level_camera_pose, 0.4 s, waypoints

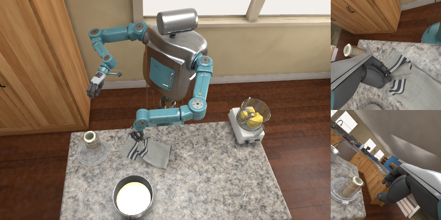R -345 1028 821, -26 81 -53, -36 -59 -73, 29, tips 15 25 125, 21 69 126, 4 69 125. L -68 1163 612, 33 89 -30, 84 -42 -34, 0, tips 18 -45 122, 23 -58 126, 5 -51 123. Camera 1289, 5 81 58, 100 -7 0
R414757455474581447464441427029t500500500i500500500m500500500 L483791403533589470584458466000t500500500i500500500m500500500

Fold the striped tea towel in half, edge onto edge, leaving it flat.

R414757455474581447464441427030t500500499 L473802406543584466579447469000t502472484i496525488m500508496
